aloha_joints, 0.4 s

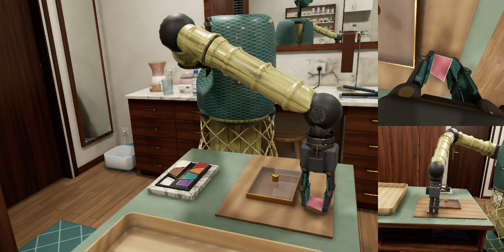R joints 104 4 56 72 -64 -64 -94, 842 151 34, 0 0 -100, 47 88 -1, 38. Torso joints 605. Base. Camera 1571 -104 464, -95 -8 -29, -6 100 -7
[1.810, 0.076, 0.984, 1.261, -1.119, -1.115, -1.648, 0.34, 0.605, 0.000, 0.000, 0.000]

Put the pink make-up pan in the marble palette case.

[1.815, 0.078, 0.985, 1.265, -1.116, -1.117, -1.648, 0.20, 0.605, 0.000, 0.000, 0.000]
